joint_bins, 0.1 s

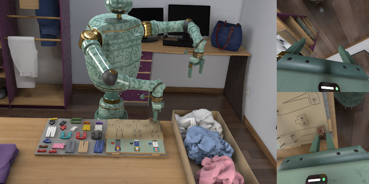R joints 72 17 -93 80 96 -92 46, 469 -61 51, 0 0 -100, -74 67 0, 21. L joints 107 61 -107 105 124 -98 73, 456 327 239, 0 0 -100, 0 100 0, 110. Torso joints 380. Base. Camera 1563 -1374 1042, -62 65 -43, 71 71 6

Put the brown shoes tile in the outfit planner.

128 127 128 127 128 128 128 39 128 128 128 128 128 128 128 255 128 128 128 128
